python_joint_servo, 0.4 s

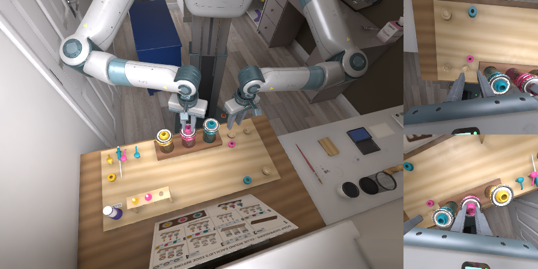R joints 60 32 -80 113 64 -94 93, 507 -115 1007, 0 0 -100, -26 -97 0, 25. L joints 61 29 -85 114 63 -92 -68, 479 84 989, -1 0 -100, 47 -88 -1, 37. Torso joints 930. Base. Camera 911 -105 1656, -49 6 -87, 2 100 5
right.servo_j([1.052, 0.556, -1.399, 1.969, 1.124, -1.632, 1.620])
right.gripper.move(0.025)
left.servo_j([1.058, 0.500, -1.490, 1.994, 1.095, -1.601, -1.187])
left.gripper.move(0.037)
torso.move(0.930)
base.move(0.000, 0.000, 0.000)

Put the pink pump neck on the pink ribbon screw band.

right.servo_j([1.020, 0.551, -1.416, 1.932, 1.084, -1.597, 1.598])
right.gripper.move(0.000)
left.servo_j([1.059, 0.499, -1.490, 1.991, 1.097, -1.600, -1.190])
